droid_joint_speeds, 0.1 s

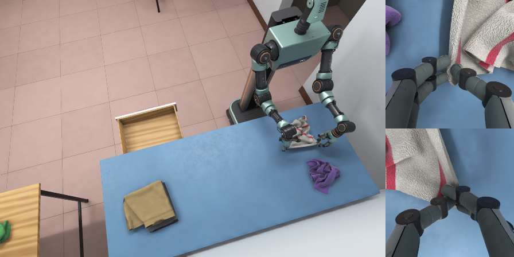R joints 21 -5 88 7 -100 31, 560 -161 859, 15 20 -97, 88 -48 4, 0, tips 0 1 143, 12 -2 145, -12 16 145. L joints 40 -12 57 4 -95 4, 613 75 860, 1 -24 -97, -100 6 -2, 0, tips 0 9 146, 12 -7 147, -12 -7 147. Torso joints 749. Base. Camera 836 -882 2301, -39 10 -91, 31 95 -4

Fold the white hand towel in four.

[0.13, -0.02, 0.06, 0.06, -0.12, -0.15, 1.00, 0.000, 0.000, 0.000, 0.000, 0.000, 0.000, 0.000, 0.000, 0.000, -0.18, 0.04, 0.56, 0.13, -0.14, 0.11, 1.00, 0.000, 0.000, 0.000, 0.000, 0.000, 0.000, 0.000, 0.000, 0.000, 0.000, 0.000, 0.000, 0.00]
